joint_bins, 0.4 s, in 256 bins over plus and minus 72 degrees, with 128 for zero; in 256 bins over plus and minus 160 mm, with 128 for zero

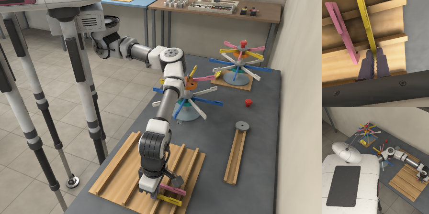R joints 48 95 103 75 82 79 -84, 299 -611 840, 0 0 -100, -61 -79 0, 7. Torso joints 627. Base. Camera 206 -1047 1538, 20 77 -61, 97 -26 -1

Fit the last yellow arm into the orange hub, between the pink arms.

124 133 125 133 125 131 129 0 128 128 128 128
